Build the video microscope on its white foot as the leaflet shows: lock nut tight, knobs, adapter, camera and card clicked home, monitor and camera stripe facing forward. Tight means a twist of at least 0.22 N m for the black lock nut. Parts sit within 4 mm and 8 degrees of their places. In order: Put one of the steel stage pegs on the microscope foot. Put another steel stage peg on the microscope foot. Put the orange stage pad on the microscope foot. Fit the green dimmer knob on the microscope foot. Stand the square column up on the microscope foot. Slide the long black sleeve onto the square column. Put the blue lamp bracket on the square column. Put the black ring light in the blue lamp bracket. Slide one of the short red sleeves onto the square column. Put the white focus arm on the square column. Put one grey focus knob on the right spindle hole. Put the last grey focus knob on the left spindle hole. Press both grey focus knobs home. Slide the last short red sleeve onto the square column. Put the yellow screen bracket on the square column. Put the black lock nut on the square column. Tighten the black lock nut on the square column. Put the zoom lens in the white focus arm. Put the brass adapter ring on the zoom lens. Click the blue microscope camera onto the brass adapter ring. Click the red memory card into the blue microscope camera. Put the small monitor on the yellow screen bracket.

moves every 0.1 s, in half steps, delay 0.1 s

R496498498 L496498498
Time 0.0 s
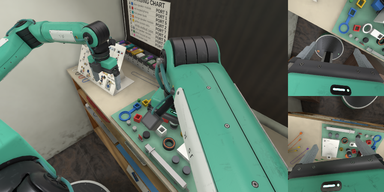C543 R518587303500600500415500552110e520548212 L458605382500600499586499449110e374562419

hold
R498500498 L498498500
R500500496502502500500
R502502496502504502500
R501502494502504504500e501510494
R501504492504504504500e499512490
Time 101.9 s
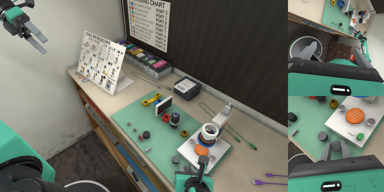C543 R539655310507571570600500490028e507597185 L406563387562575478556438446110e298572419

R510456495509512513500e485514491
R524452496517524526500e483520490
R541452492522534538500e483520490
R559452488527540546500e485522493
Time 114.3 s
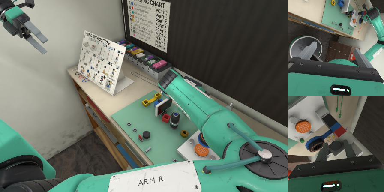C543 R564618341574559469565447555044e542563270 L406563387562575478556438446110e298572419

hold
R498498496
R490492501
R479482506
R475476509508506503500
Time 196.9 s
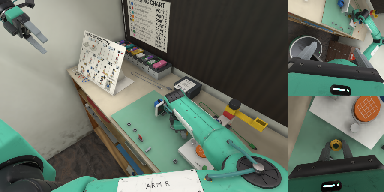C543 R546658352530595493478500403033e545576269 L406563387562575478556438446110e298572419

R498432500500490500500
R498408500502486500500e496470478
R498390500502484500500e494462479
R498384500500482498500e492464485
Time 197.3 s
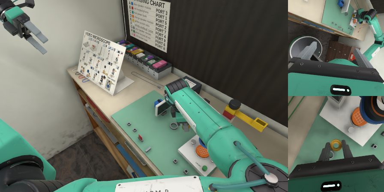C543 R546641352530595497486501401033e544571265 L406563387562575478556438446110e298572419

R500386498500482498500e492468483
R503388490500482500500e492470479
R510388479500482500500
R518396462500484498500
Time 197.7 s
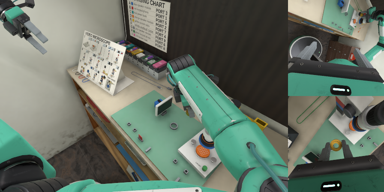C543 R546616351531595501500501400033e543564259 L406563387562575478556438446110e298572419

R527406445502484498500
R533420430502482498500
R538436420500482498500
R536466424500484498500
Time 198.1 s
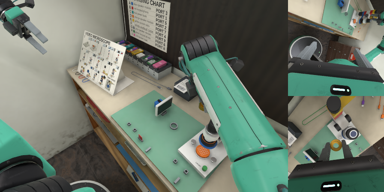C543 R552597338531595506514502401033e541564246 L406563387562575478556438446110e298572419

R530496437500488498500
R518516462500492498500
R507524485500494498500
R500518496
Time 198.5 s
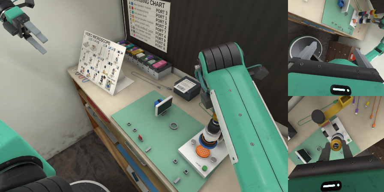C543 R558597326532594509523502403033e539572233 L407563386562575478556438446110e298572419

hold
hold
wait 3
R496496500
hold
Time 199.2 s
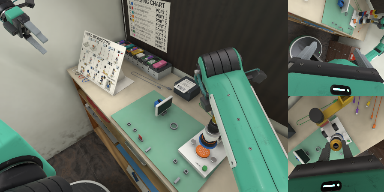C543 R558599326532594509523502403033e539573232 L406563387562575478556438446110e298572419

hold
hold
R498502500498500502500
R500508502
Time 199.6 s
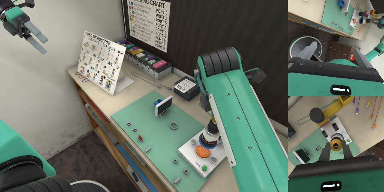C543 R558599326532594509523502403033e539573232 L406563387562575478556438446110e298572419

R500508502
R498506498
R498504498
R498506498
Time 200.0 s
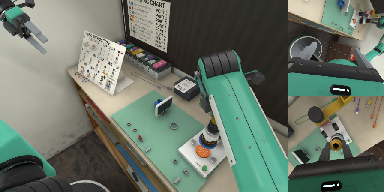C543 R558601327531595508523501403033e539573232 L406563387562575478556438446110e298572419

R498506500
R498506500e500496500
Re500496500
R498502498
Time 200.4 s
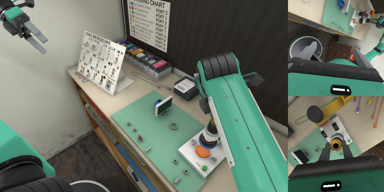C543 R558602327531595509523501403033e539573232 L406563387562575478556438446110e298572419

hold
hold
R498508498
R498512498
R498516498
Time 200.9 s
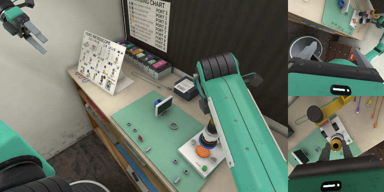C543 R558602327531595509523502403033e539573232 L406563387562575478556438446110e298572419

R500520498
hold
R500514498
R500502498
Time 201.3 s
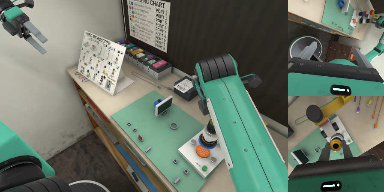C543 R558603327532594509523502403033e539574232 L406563387562575478556438446110e298572419

R500490498
R498488498
hold
hold
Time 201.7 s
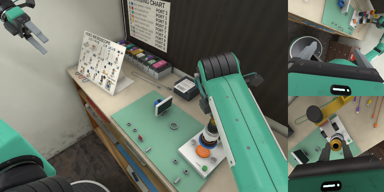C543 R558602327530595508523501403033e539573232 L407563387562575478556438446110e298572419

hold
hold
R498498498
R498502500500500502515
hold
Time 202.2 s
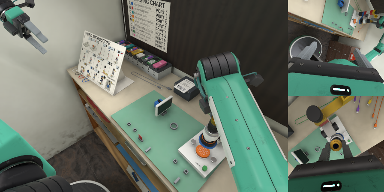C543 R558602327530595509523501403034e539573232 L406563387562575478556438446110e298572419

hold
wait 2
R498496498
R496492496
R492480497
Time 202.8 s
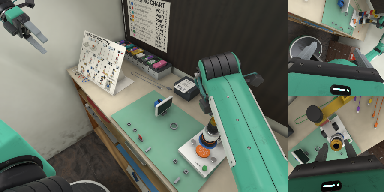C543 R558602327530595509523502403048e539573232 L406563387562575478556438446110e298572419

R486466497498496500500
R481454506492480501500e500470518
R476456519486464503500
R464480544482448506500
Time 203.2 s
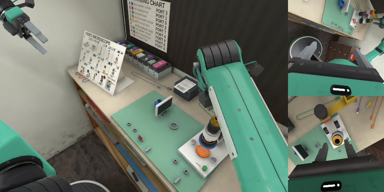C543 R555595328528596508533498406048e539570234 L406563387562575478556438446110e298572419

R457510567481436506500
R455532575481432506500
R455542575482430506510
R457546573485430508500e505482572
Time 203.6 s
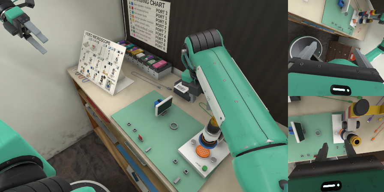C543 R547598343520598505574488433048e541563247 L406563387562575478556438446110e298572419

R459546571487430507500e502484574
R459546569487430507500e502494576
R459546571489430509500e500500580
R459546573491430511500
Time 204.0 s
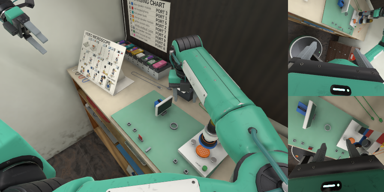C543 R538609359512599503598489483058e542560263 L406563387562575478556438446110e298572419

R459546571493430509500
R459546571493430509500
R459546573495432511500
R459550575497448508500
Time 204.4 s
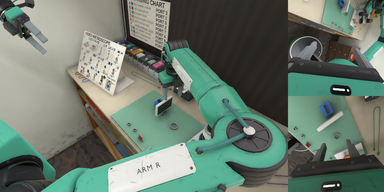C543 R529620375503600500593497536058e541562281 L406563387562575478556438446110e298572419

R459556575499466506500e479518587
R465564566500482502500
R471570555
R481564534
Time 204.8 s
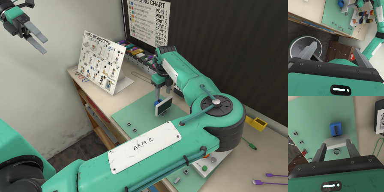C543 R521633391500600499582501557058e537567299 L406563387562575478556438446110e298572419

R491552513
R498528500
R500508498
hold
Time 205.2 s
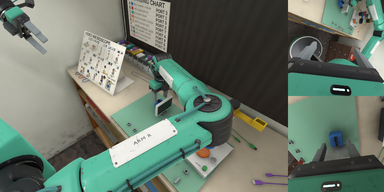C543 R519643395500600499583501556058e536572305 L406563387562575478556438446110e298572419

hold
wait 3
R502498496
hold
hold
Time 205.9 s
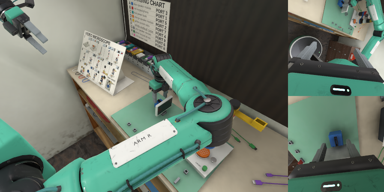C543 R519643395500600499583500556058e536572305 L406563387562575478556438446110e298572419

hold
R500506498
R500518498502502502500
R500538498
R500550498
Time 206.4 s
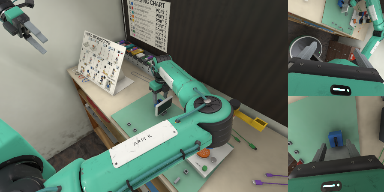C543 R519645395500600500583501556058e536573304 L406563387562575478556437446110e298572419

R500542498
R500522500
R498512498
R498506498500500500460
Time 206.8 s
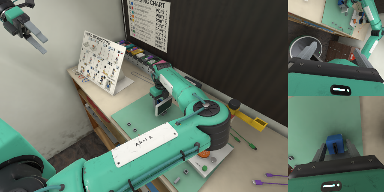C543 R520654395499600500583501555058e536578305 L406563387562575478556438446110e298572419

R500500498500500500460
R500498498500500500460
R500498498500500500490
R500498498500500500490
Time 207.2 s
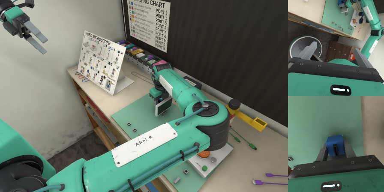C543 R520655395499600500583501556044e536578306 L406563387562575478556438446110e298572419

R500498498500500500490
R500496498
R500492498
R500480498
R500452498e498478498
R498424498e496462496
R498394498e493450495
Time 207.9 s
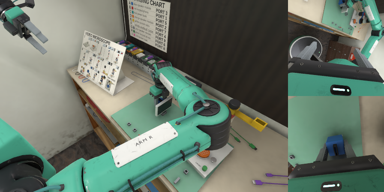C543 R520650395499600500583501555044e536576305 L406563387562575478556438446110e298572419

R498378496500502500500
R500378496500512500500
R501388494502528502500
R505402487502550504500
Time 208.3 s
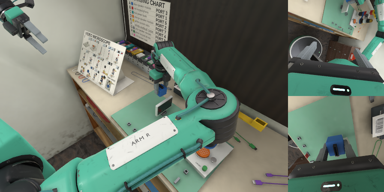C543 R519625395499600500585501552044e535565303 L406563387562575478556438446110e298572419

R512414477504568504500
R520430462505574506500e506468457
R527442449503576508500e509472447
R532456438503578508500
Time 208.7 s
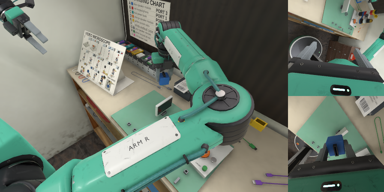C543 R522606390497600504600503508044e535556295 L406563387562575478556437446110e298572419

R535470432503578508500
R539478430501576510500
R539480430501576510500
R537480430499576510500
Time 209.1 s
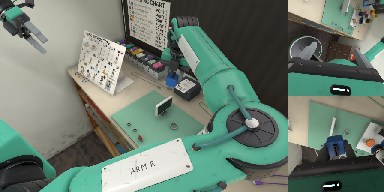C543 R530599376494599509586510450044e539555278 L406563387562575478556437446110e298572419

R537482428499578512500e507506427
R539482428499576514500e503506427
R539480428499576514500
R539480430497576514500
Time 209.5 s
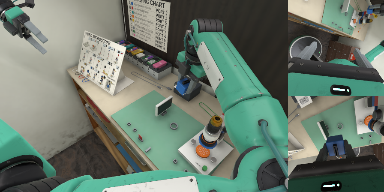C543 R539595360491599514543516411044e541557261 L406563387562575478556437446110e298572419

R539480430498576516500
R539480430498576516500
R537482428496576517500
R537482428496576519500e492518444
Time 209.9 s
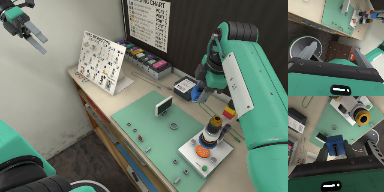C543 R547592345488598519485517403044e540562245 L406563387562575478556438446110e298572419

R537484430496572519500
R534490438496564517500
R527500449495554515500
R519508466497540512500
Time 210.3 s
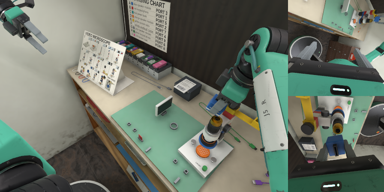C543 R556589329486596523434508425044e539568233 L406563386562575478556438446110e298572419

R508510483497524508500
R501506494498512502500
hold
hold
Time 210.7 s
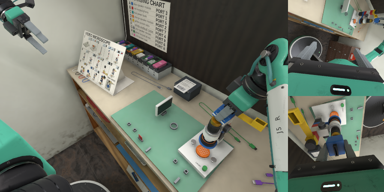C543 R559591325485596524419502441044e538572229 L407563387562575478556438446110e298572419

R496496498500500500500
hold
R498498498
R498502498
R498506498500500498500
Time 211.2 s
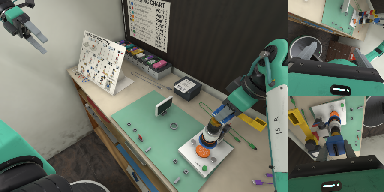C543 R559591325485596524419502441044e538572229 L407563387562575478556438446110e298572419

R496506498
R496504500
R496502502
R494500503498500498500
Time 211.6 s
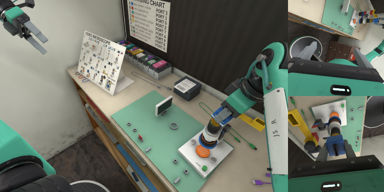C543 R559593325486596524419503441044e538573229 L407563387562575478556438446110e298572419

R492500505489500491500
R492502505478500482500
R491502507472502479500
R493504507472502479500
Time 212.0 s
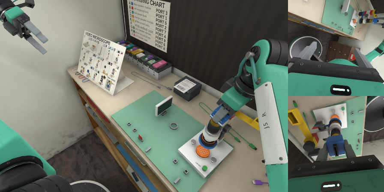C543 R558594326492598516419503441044e539569232 L407563386562575478556438446110e298572419

R496504502482500486500
R498502498
R499502494
hold
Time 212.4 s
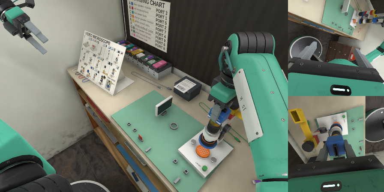C543 R557595327503600502419503441044e539565237 L406563387562575478556438446110e298572419

R500502498
hold
hold
R498508498
R498516498
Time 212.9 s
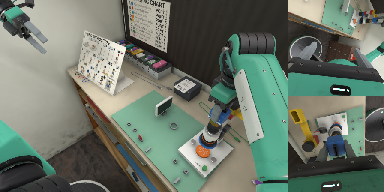C543 R557595326503600502419503441044e539565237 L406563387562575478556438446110e298572419

R500520498e500500498
R502524498
hold
R502520498
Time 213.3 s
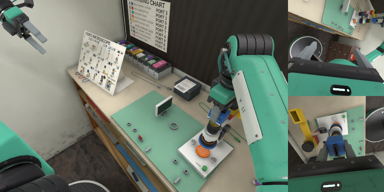C543 R557595326503600503419504441044e539565237 L406563387562575478556437446110e298572419

R502506498
R502494498
R500490498
hold
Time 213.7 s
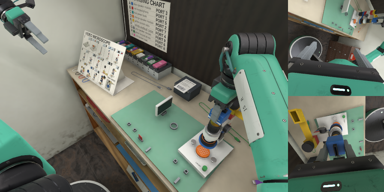C543 R558595327502600502419503441044e539565237 L407563387562575478556438446110e298572419

R496492496
hold
hold
hold
R498498500
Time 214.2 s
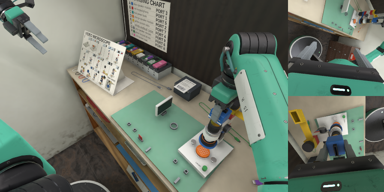C543 R557595326503600502419503441044e539565237 L406563387562575478556438446110e298572419

R500502500498502500514
hold
R498498498500500500500
hold
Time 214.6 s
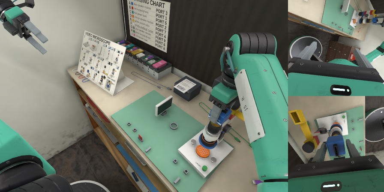C543 R558595326502600501419503442058e539564238 L406563387562575478556438446110e298572419

hold
hold
R498492498
R498480498
R496468498
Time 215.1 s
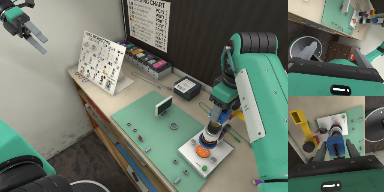C543 R558594326502600502419503442058e539564237 L406563387562575478556438446110e298572419

R496462498
R496460498500496500500
R488458501500480500500
R476462504498458500500e495476511
